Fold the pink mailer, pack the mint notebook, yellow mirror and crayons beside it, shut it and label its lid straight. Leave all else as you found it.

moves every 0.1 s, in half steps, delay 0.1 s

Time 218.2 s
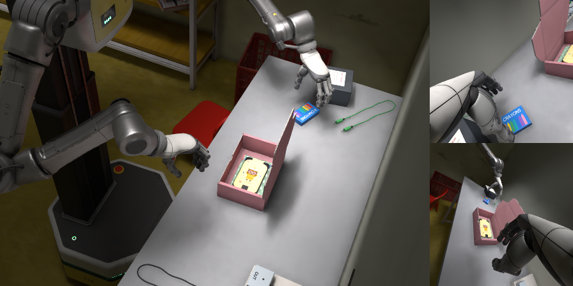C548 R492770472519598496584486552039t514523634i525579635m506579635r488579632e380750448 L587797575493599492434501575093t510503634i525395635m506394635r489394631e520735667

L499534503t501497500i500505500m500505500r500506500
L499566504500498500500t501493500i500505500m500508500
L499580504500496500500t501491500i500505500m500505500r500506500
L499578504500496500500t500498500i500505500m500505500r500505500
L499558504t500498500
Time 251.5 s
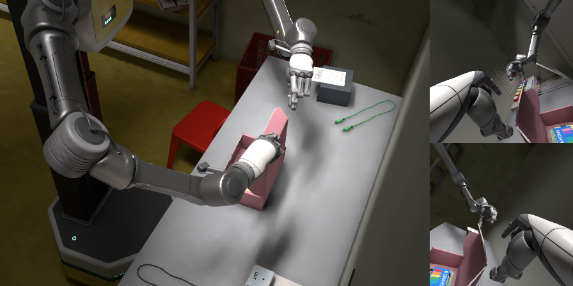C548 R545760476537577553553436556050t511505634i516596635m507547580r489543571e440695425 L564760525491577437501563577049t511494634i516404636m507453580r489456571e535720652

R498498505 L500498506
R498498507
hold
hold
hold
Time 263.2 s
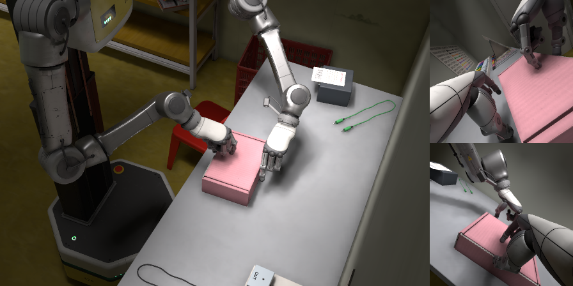C548 R516805519520598505594482471020t515528634i516580635m507548572r489545564e407775480 L552812507492597477539524589052t511496634i517402635m507453580r489456571e532728605

Rt500499500i500500501m500500502r500499502
Rm500500503r500499503 L500498500
Ri500501500m500500503
Rm500500503r500500502
Rt500499500r500500502
R498500501t500501500m500500502r500500502 Lt500502499i500501500
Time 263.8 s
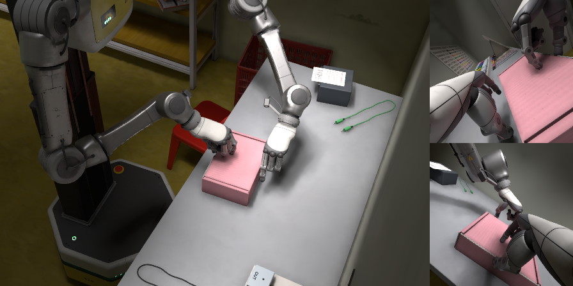C548 R517805519520598505594482471021t515526634i516580635m507547576r489544568e407775480 L552812507492597477539524589052t511496634i517402635m507453580r489456571e532728605

R499474496498498501500t500506499i500495500 L508468510t500498500i499505500
R501438491498494501500t501507499i501494500m500499500 L522426520t501495500i500508500
R506436487498484501500t500507499i501493499m500500499r500500499 L528414535497492499500t502491500i500510500
R513464483497472503500t499496501i499502501m500500502r500500501 L523430547493484498500t502490500i500510500
R512486487497474503500t499495501i499500501m500500503r500500503 L512458540492484501500t502490500i500510500
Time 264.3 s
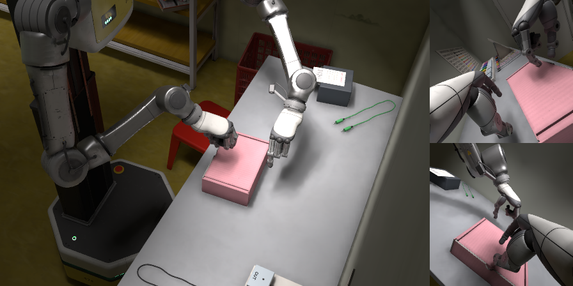C548 R518796516518598505597483482013t516532633i517575635m507547577r489544569e411772473 L557797513495597475534525590039t512488634i516413635m507453580r489456571e539718618

Rt500504499i500495499r500500502 L505482519t502490500i500511500
Rt502519495i503480495m500500498r500500498 L498498505498498501500t501492500i500511500
Rt500499500i500500501m500500501r500500501 L498500501t501493500i500505500
Rt499491502i499506502 Lt501492500i500505500
Rr500500502 Lt500498500i500501500
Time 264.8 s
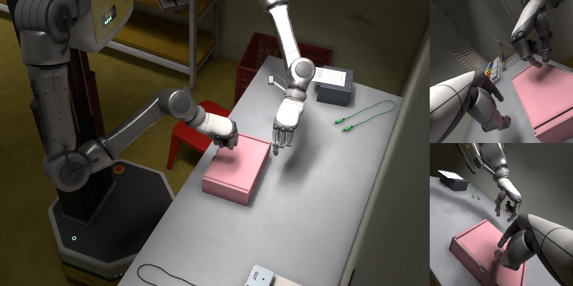C548 R519795515517598506598484487010t516533633i517571635m507547580r489544571e413770469 L558795515495596473531527591020t514475634i516426636m507453580r489456571e539717622

Lt500494499i501512498m500500499r500500499
Lt500500501i500502500m499500500r500500501
L496498501t501497500r500500501
Lt500494499i500504499r499500500
L496496501t500497500i499499500r500500499
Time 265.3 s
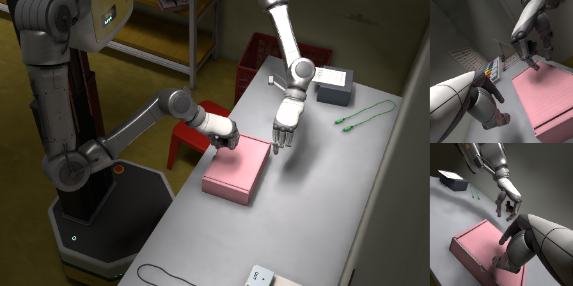C548 R519795515517598506598484487016t515528634i517573636m507547581r489544572e413770469 L558795516495596473531527591012t515470634i517431635m506453580r489456572e539717622

L496494506m501500500
R506496494496486501500 L502490529495488498500
R514494486494470502500 L509484554489472498500r500500501
R519494482495462504500 L512480568485464499500i500499500
R519494482495462504500 L510478569484464497500
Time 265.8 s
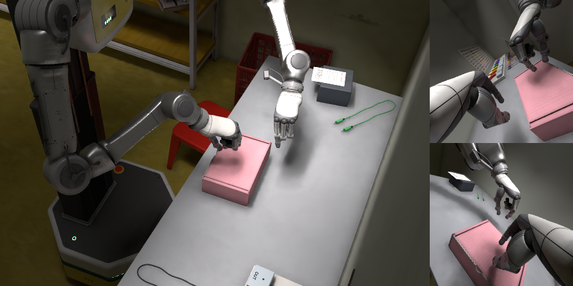C548 R521795513514599506599485505016t515528634i517573636m507547581r489544572e417764461 L560792524501594466516533593012t515469634i516430635m507453580r489456572e538718638

R519492482495462504500 L509478567484464497500
R518492481497462503500 L511480566484464497500
R520492478497460503500 L511480566484464497500
R520494480497460503500 L511480566484464497500
R520492480495462504500 L511480566484464497500
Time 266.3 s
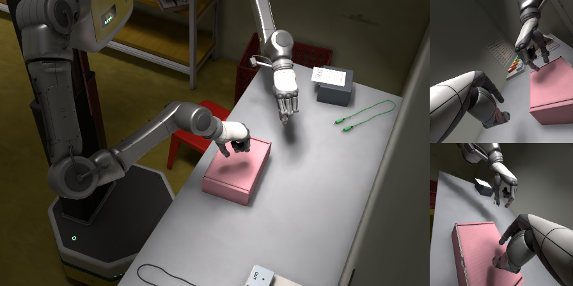C548 R527793508509599505591489540016t515528634i517573636m507547581r489544572e427748445 L564787541515589457487545588012t515469635i516429635m507453580r489456572e527728663

R518494481496462506500 L511482566484462497500
R518492481496462506500 L511482566484462497500
R518492481497462503500 L511480566486464497500
R520492480497462503500 L513480564486464497500
R520492480495460504500 L513482564484462497500
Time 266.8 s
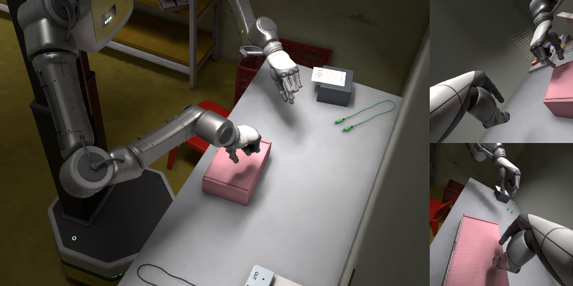C548 R532792503504600503572495569016t515528634i517573636m507547581r489544572e440729436 L568781558532583454461556573012t515469635i516429635m507453580r489456572e507741678

R518492481496460506500 L512488568485462495500e409564520
R518492481496462506500 L512494574487462494500e407564513
R517492483495466504500 L512502579486462492500e399568503
R514494486495468504500 L514510584488462491500e390572489
R509494490497478503500 L514518591490462491500e382576473
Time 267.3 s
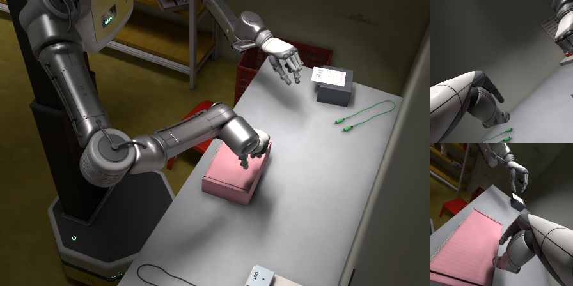C548 R537791498500600499546501589016t515528634i517573636m507547581r489544572e452717436 L573780578550575458443566550012t515469635i516429635m507453580r489456572e482757682

R505494496499488503500 L514524597491462488500e376580452
L515532601493460488500e371582426
R499498498 L517536605495460487500
R497500499 L518540602495462487500
L520544597493464488500
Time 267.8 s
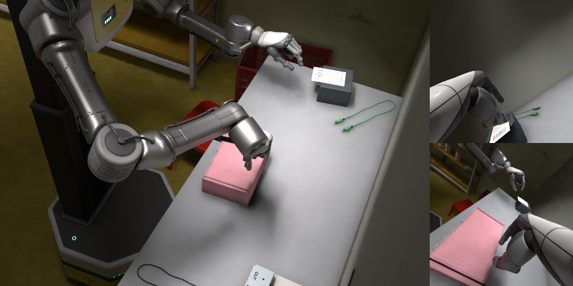C548 R537791498499600498541502591016t515528634i517573636m507547581r489544572e455716437 L578787605570567473438575525012t515469635i516429635m507453580r489456572e450776662

L526560565495474487500
L527576526495486487500e502522291
L517560500497492491500e520504369
L508530499498494494500e516498443
L501510504e508498480
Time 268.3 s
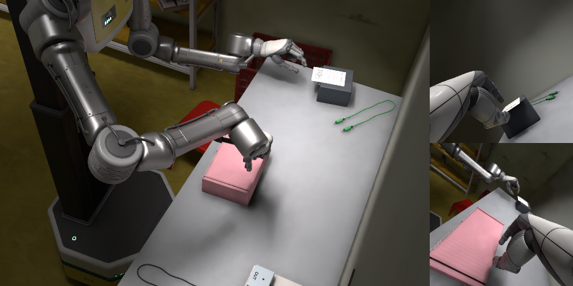C548 R538791497499600498541502591016t515528634i517573636m507547581r489544572e455716437 L585800614578559480443581514012t515469635i516429635m507453580r489456572e447782623

Le505498492
hold
hold
hold
hold
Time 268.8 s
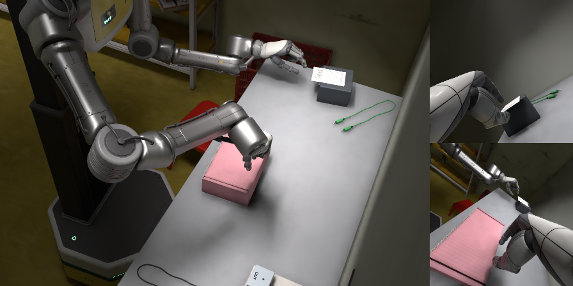C548 R537791497499600498541502591016t515528634i517573636m507547581r489544572e455716437 L585801614579559481443581514012t515469635i516429635m507453580r489456572e447782622

L497498499
hold
hold
hold
L512506498
L526510495499498498500e532498484
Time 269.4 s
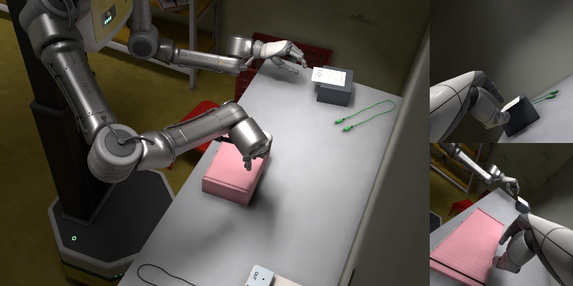C548 R537791497499600498541502591016t515528634i517573636m507547581r489544572e455716437 L585801614579559481443581514012t515469635i516429635m507453580r489456572e448782621

L531514493499496498500e538498482
L531512493499496498500e536496483
L528506494e533496490
L526502495500498500500e531496497
L524500496e530496500
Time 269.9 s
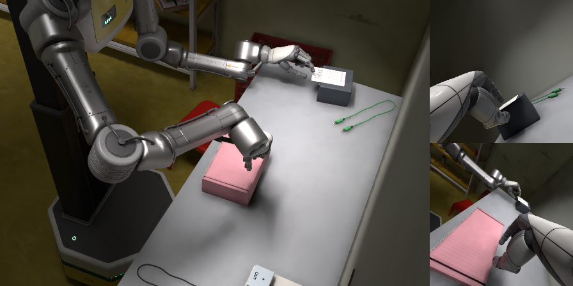C548 R538791497499600498541502591016t515528634i517573636m507547581r489544572e455716437 L593804612580557482444582512012t515469635i516429635m507453580r489456572e457781618

L522500496e527496499
L515500499e519498499
L504498501
hold
hold
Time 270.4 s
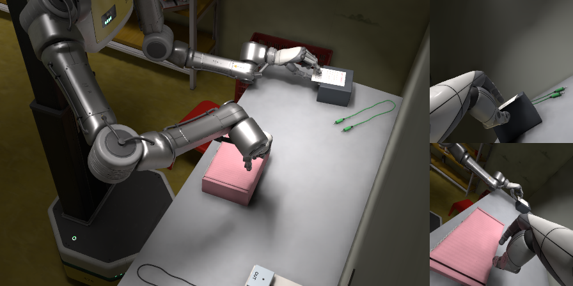C548 R538791497499600498541502591016t515528634i517573636m507547581r489544572e455716437 L597804611580557482444582512012t515469635i516429635m507453580r489456572e460781619

hold
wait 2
L499498503
hold
L497498503
hold
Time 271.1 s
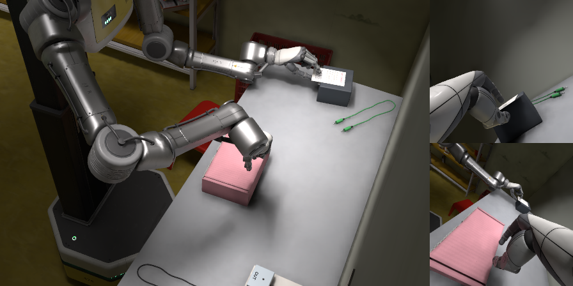C548 R538791497499600498541502591016t515528634i517573636m507547581r489544572e455716437 L597804611580558482444582512012t515469635i516429635m507453580r489456572e460781619

hold
Lt501496500i500503500
Lt501494500i500504500
Li500504500
Lt501495500i501504500
Lt501495500i501504500
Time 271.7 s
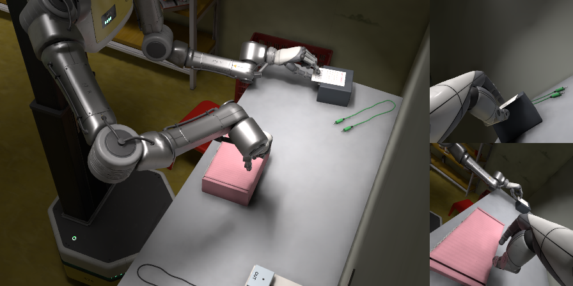C548 R538791497499600498541502591016t515528634i517573636m507547581r489544572e455716437 L597804611580558482444582512004t516463635i517434635m507453580r489456572e460781619

Lt501495500i501504500
Lt501495500i500504500
Lt501495500i500504500
Lt501495500i500505500
Lt500497499i500503499r500500499
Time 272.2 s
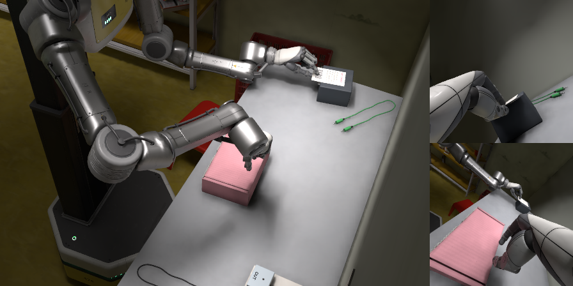C548 R537791497499600498541502591016t515528634i517573636m507547581r489544572e455716437 L597804611580557482444582512000t517457635i517439636m507453580r489456572e460781619

Lt500493497i501508497m500500498r500500498
Lt501488495i502513495m500500496r500500497
Lt501487495i503514495r500500497
Lt501488495i503514494m500500497r500500497
Lt500489496m500500497r500500497
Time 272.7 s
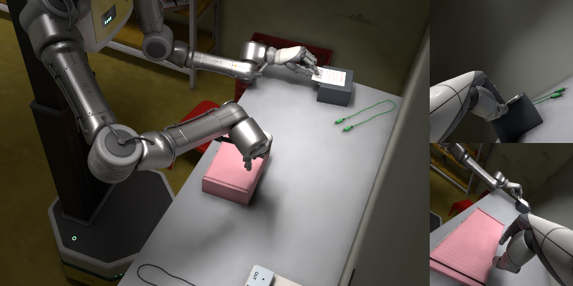C548 R537791497499600498541502591016t515528634i517573636m507547581r489544572e455716437 L597804611580557482444582512000t518454633i518440635m507453576r489456568e460781619

Lt500489496m500500497r500500497
Lt500490496i501514495m500500497r500500497
L498496501t500490496m500500497r500499497
L500488500t500490496i502514495m500500497r500499497
L500480500t500490497m500500497r500499497
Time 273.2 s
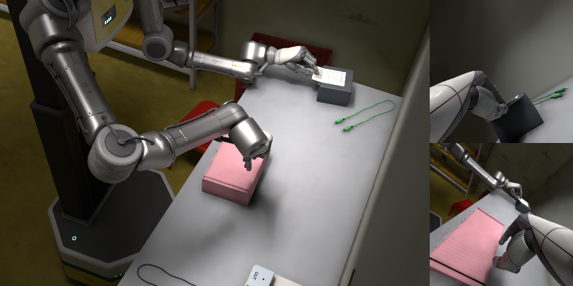C548 R538791497499600498541502591016t515528634i517573636m507547581r489544572e455716437 L597803611580557482444582512000t518454633i517441635m507453571r489455563e460781619

L500476500t500490497m500500497r500499498e502500516
L500474500t500490496i502513495m500499498e502500518
L500472500t500489496m500499498r500498499e503500514
L506466500t500489496e509500512
L512454498t500490496e515500518
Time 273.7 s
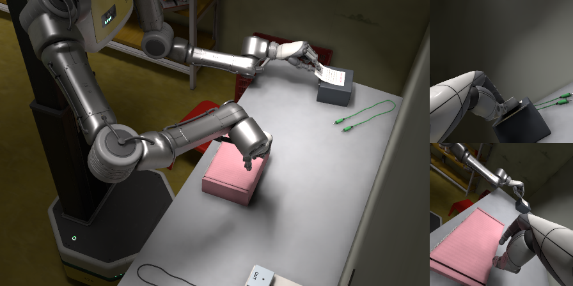C548 R537791497499600498541502591016t515528634i517573636m507547581r489544572e455716437 L599796611580558483444582512000t518453633i518442635m507452568r489453560e460781623

L519442495t500490496e522498524
L522438496t500490496
L507438489t500490496
L481440477501502502500t500490496
L453452460502506506500t500490496
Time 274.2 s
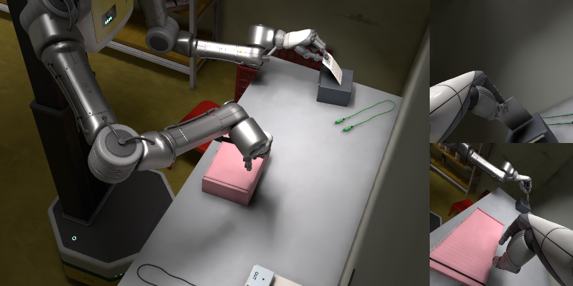C548 R538791497499600498541502591016t515528634i517573636m507547581r489544572e455716437 L601781608579558482443581513000t518454633i518442635m507452568r489453560e462781632

L433472444503508508500t500489496
L422486433503508508500t500489496
L420490427503508509500t500489496
L420490427502508510500t500490496
L421492429502508510500t500490496
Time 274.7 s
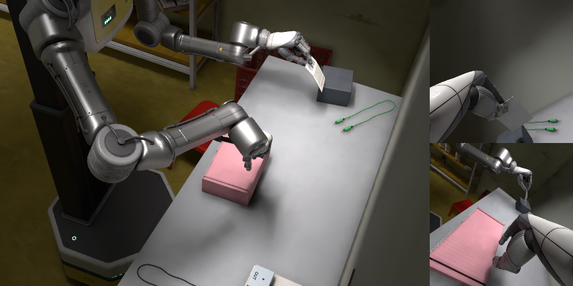C548 R537791497499600498541502591016t515528634i517573636m507547581r489544572e455716437 L581777590573565479438576518000t518454633i518442635m507452568r489453560e451782639

L421492429503508509500t500490496e479498518
L420490427503508509500t500490496e496496536
L423494428500508506500t500490496e505494538
L426496425499508504500t500489496e512496528
L431498421500506500500t500489496e511498513
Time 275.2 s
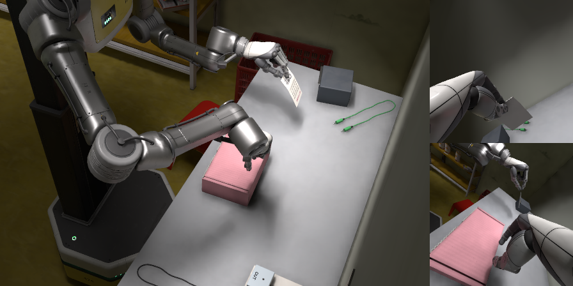C548 R537791497499600498541502591016t515528634i517573636m507547581r489544572e455716437 L561776570567570476434571524000t518454633i518442635m507452568r489453560e447781645

L432500418499506496500t499490496e509500495
L434502413497504492500t499490496e514500491
L436504413494502489500t499490496e531500491
L438504412493502488500t499489496e534500483
L440506411495502487500t499489496e545500477
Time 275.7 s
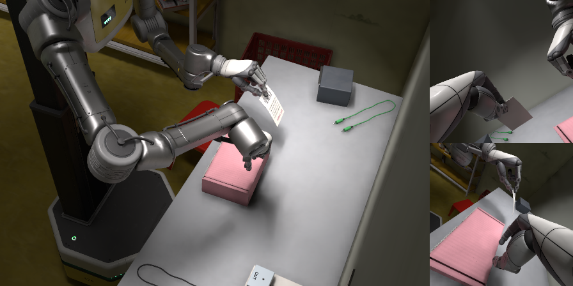C548 R537791497499600498541502591016t515528634i517573636m507547581r489544572e455716437 L544776547572564473440577522000t518454633i518442635m507452568r489453560e451781642

L442506410495502487500t499490496e557498469
L442508410495502485500t499490496e541500455
L440508411495502485500t499490496e515504437
L439506409493502488500t499490496e501504427
L447514424494502489500t499490496i502512495
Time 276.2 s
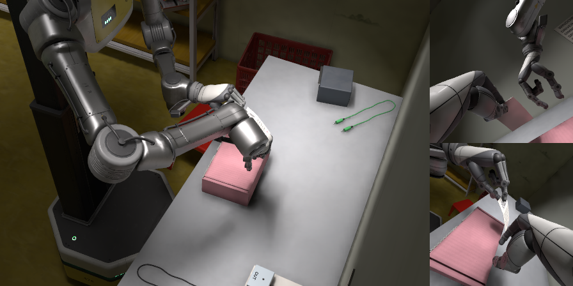C548 R537791497499600498541502591016t515528634i517573636m507547581r489544572e455716437 L528777523580552470451585518000t518454633i518442635m507452568r489453560e458782628

L459532447497502492500t499490497
L476538470499502496500t499490497
L489526487t499489496
L495510498t499489496
L496502501500500500500t499489496
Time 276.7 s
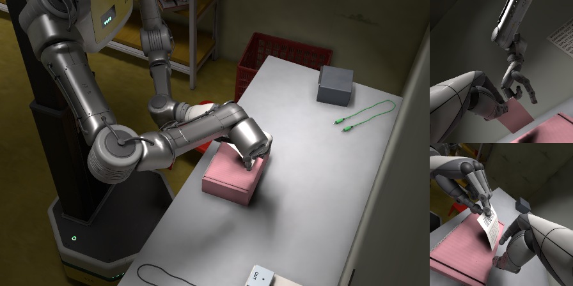C548 R538791497499600498541502591016t515528634i517573636m507547581r489544572e455716437 L523784514582549469455587517000t518454633i518442635m507452568r489453560e458781622

Lt499490496
Lt499490496
Lt499490496
L500506500t499489496
L501518497500498500500t499489496
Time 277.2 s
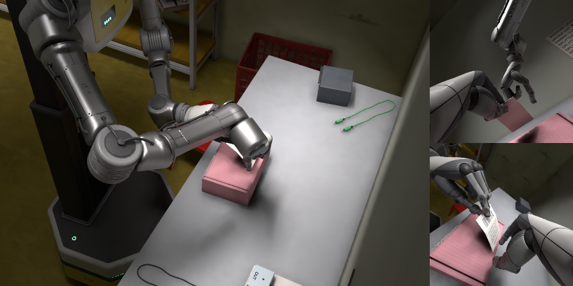C548 R537791497499600498541502591016t515528634i517573636m507547581r489544572e455716437 L522785514582548469455587517000t518454633i518442635m507452568r489453560e458781621

L499526496t499490496
L494528500t499490496
L489530506t499490496
L486530509t499490496
R502508518500498500500 L484530508t499489496
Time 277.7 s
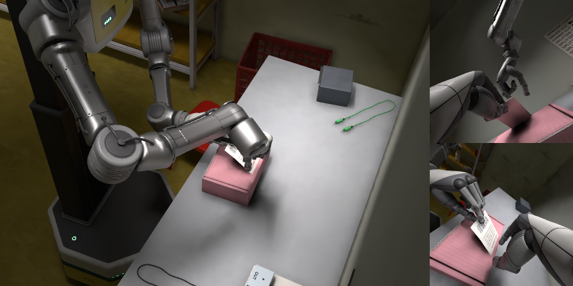C548 R537791497499600498541502591016t515528634i517573636m507547581r489544572e455716437 L521793514582548470455588517000t518454633i518442635m507452568r489453560e458781620

R508528544500494500500 L484530508t499489496
R510544556500494500500 L486530507t499490496
R508546550499496498500 L488530509t499490496
R503540533499498498500 L491520505t499490496
R501530515 L494508502t499490497
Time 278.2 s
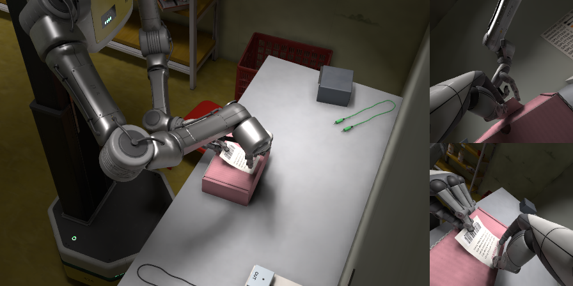C548 R540801508499600498538502593016t515528634i517573636m507547581r489544572e460723444 L518800515582548470455588517000t518454633i518443635m507452568r489453560e457781621

R499520504 L496500501t499489497
Lt499489496
Lt499489496
Lt499490496
Lt499490496i502513495
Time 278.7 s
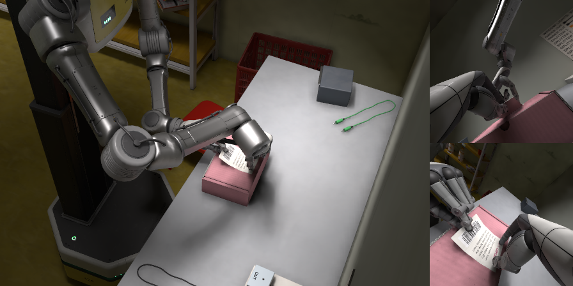C548 R540803508500600499537501593016t515528634i517573635m507547581r489544572e460725445 L517801515582548470455587517000t518454634i518442635m507452568r489453560e457781620

R496506499i499502500 Lt499490496
R496512499 Lt499490496
R497518499 Lt499489496
R497520499i499502501 Lt499489496
R490520502t500501500i500502501 Lt499489496
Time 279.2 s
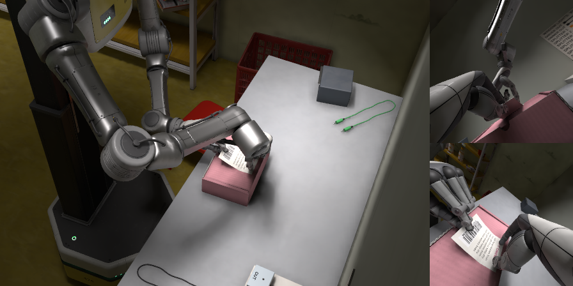C548 R540804508500600499537501593016t515527634i516572635m507547581r489544572e460725446 L517801515582548470455588517000t518454634i518443635m507452568r489453560e457781620

R477522506t500506499i500497500m499500499r500500499 Lt499489496
R464524511t501510498i502493499m500500496r500500497 Lt499489496
R454524515t501511498i502492499r500500497 Lt499489496
R452524515t500506499i501495499m500500496r500500497 Lt499489496
R454524515t499500500i500500501m500500497r500500497 Lt499489496
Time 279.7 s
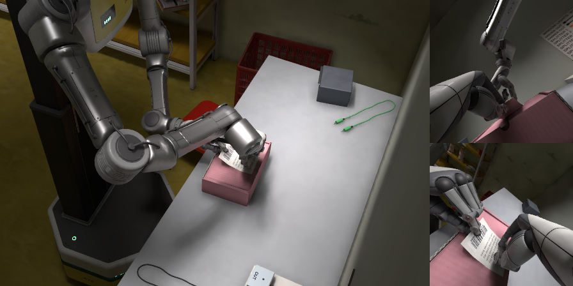C548 R534804511501600499538501593001t517538632i518564633m507547576r489544568e456727443 L517801515582548470455587517000t518454634i518443635m507452568r489453560e457781620

R462522512t498495502i499505502m500500497r500500497 Lt499489496
Rt498494501i499507502m500500497r500500497 Lt499490496
R482522504t499496502m500501499r500501498 Lt499490496
Rt499495502i499508503m500500501r500501500 Lt499490496
Rt499494502m500500502r500500502 Lt499490497
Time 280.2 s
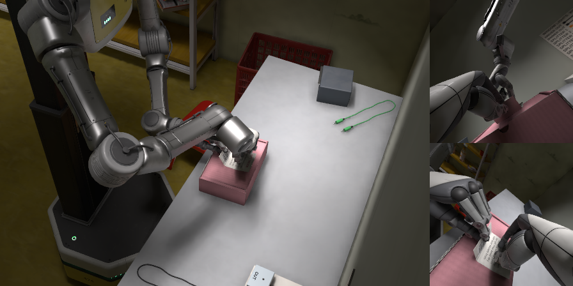C548 R531804512501600498538501593001t517538632i517563632m507547573r489545565e454727442 L517801515582549470454587517000t518454633i518442635m507452568r489453560e457781620

Ri499508503m500500503r500499503 Lt499495499i501507498
R484524504m499500503r500499503 Lt500499500i500499500
R484526504t499493502 Lt500500499
Rm500500502r500500502 Lt500501500
L497498503t500501500i500500499
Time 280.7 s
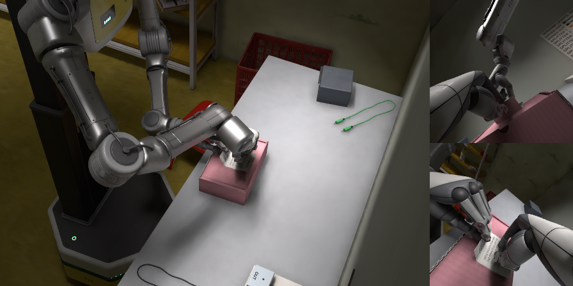C548 R531804512501600498537501593001t517538632i518563633m507547577r489544569e454727442 L517801515582549470455587517000t518455633i518440635m507452567r489453560e457781620

L492496507t500502500i500499500
Rm500500501 L488494509t499506500i499495500m500500501
L488490509t499507500m500500502r500502505
Rt499494502r500500501 L486490509t499506499m500501507
L484494508i500498500m500501505r500501506
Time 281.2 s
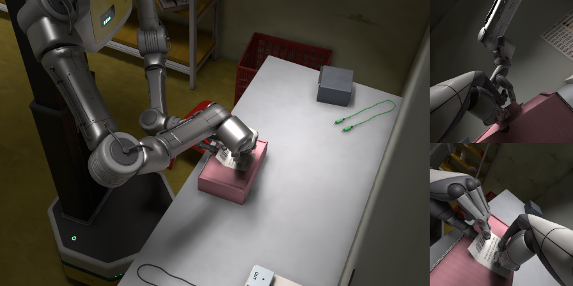C548 R530804512500600499538501593001t517538632i517563633m507547578r489544570e454727442 L515800516582549470455587517008t515468635i517436635m507452571r489455564e455782622

L480496509m499501507r500501506
Rt498491502i499509502 L478494510t501495499m499500506r500501505
L474494511t501493499m499500505
L472494510t502492498r500501502
R495524498 L474492510t502491498m500500502
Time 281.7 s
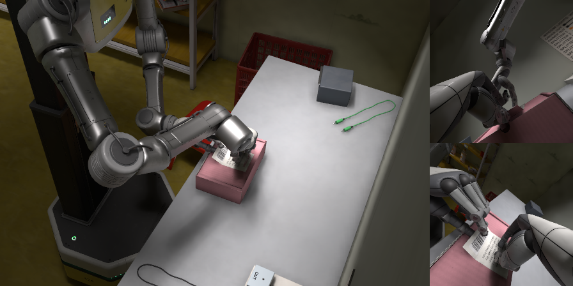C548 R529804513500600499538501593004t516536632i518565633m507547578r489544570e454727442 L512800518582548470455588517010t515470635i517435635m506453579r489456571e453782623

R497522497 Lt502491498m500500501
Lt502490498
Lt502490497
hold
Lt502491497
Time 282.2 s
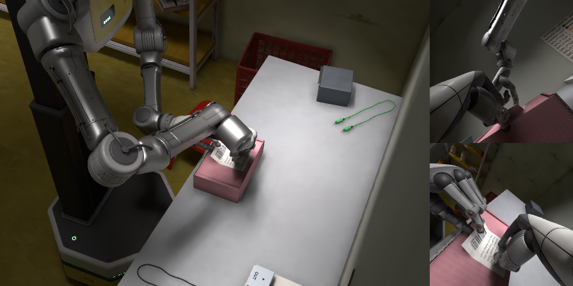C548 R529804513499600499538502593005t516535632i518566633m507547578r489544570e454727442 L510799519582548470455588517006t516466634i517435635m507453580r489457571e452782624

L490496502
L488494502
L488494502t501497499
L495500504t499504502
Lt499506502
